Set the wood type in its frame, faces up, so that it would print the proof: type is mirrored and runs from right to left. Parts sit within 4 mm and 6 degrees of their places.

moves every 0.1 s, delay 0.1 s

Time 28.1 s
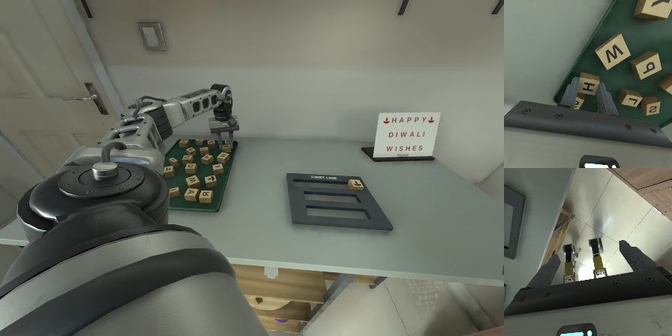C537 R588557259500600500562500421110e611520193 L474594407500600500405500470033e442540342 E552537

L505477497500498500500
L512485493500496500500
L525494486500492500500
L538498479500488500500
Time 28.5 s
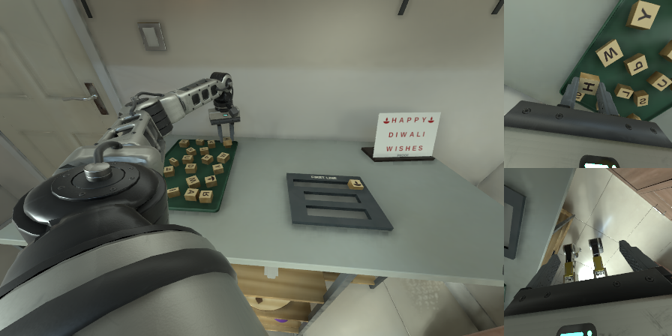C537 R588557259500600500562500421110e611520193 L476585405500600500406500467033e442538342 E552537

L548500474500484500500
L553500471500482500500
L556501469500482499500e518501506
L556500468499481499500
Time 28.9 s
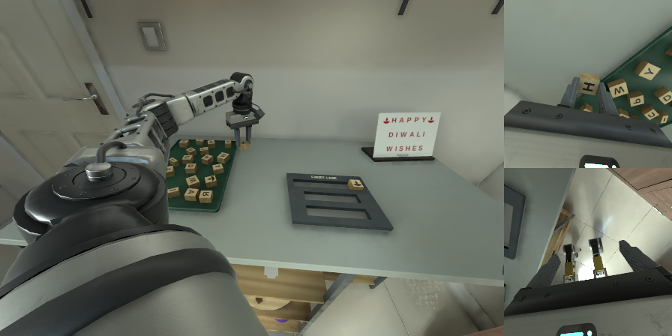C537 R588557259500600500562500421110e611520193 L499585393499600501417500444033e448540344 E552537

L556500468499481499500
L556500469500481500500
L556500469500481500500
L556500469500481500500
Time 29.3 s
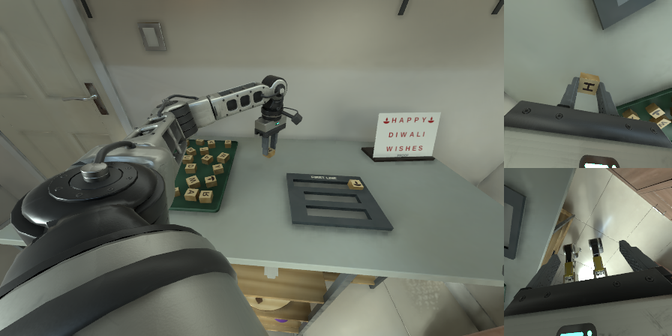C537 R588557259500600500562500421110e611520193 L523585379500600500436500423033e462542347 E552537

L556500469500481500500
L556500469500481500500
L556500469500481499500
L555500469500481499500
